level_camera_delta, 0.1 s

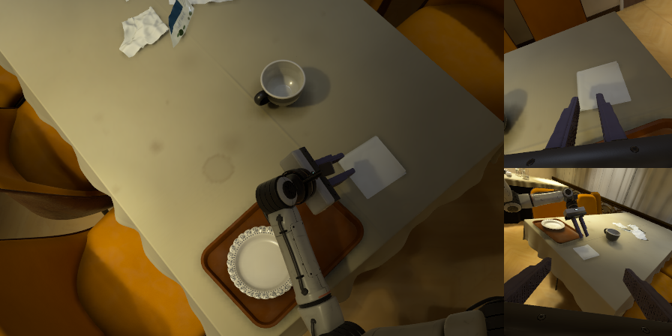R 637 998 441, -92 35 15, 13 -9 99, 128. L 155 1171 493, 58 65 49, 54 15 -83, 30. Camera 1235, -4 92 39, 100 4 0

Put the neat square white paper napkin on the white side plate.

R500500500500500500500 L520499536493500487500
